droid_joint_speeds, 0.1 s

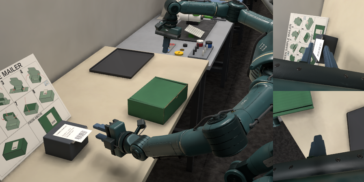R joints 99 33 -90 73 92 -91 -50, 581 -198 185, 12 2 -99, 99 0 12, 0. L joints 86 80 -119 98 -86 -23 86, 559 413 99, 95 -26 -17, -18 -3 -98, 29. Torso joints 338. Base. Camera -5 1198 752, 42 -78 -46, -88 -47 -1

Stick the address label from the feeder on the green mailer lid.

[-0.01, 0.06, 0.00, 0.11, -0.01, 0.03, 0.05, 1.00, -0.17, -0.39, 0.00, -0.59, -0.30, -0.19, 0.51, 0.78, 0.017, 0.000, 0.000, 0.00]
